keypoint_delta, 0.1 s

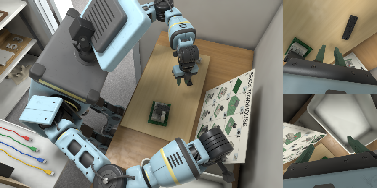R 177 773 183, -1 100 -1, -71 -1 -71, 110. L 173 882 618, -1 100 1, 97 1 25, 30. Base. Camera 986, -4 85 53, 100 4 0

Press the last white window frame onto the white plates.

R500499500 L530503548498501505502501493
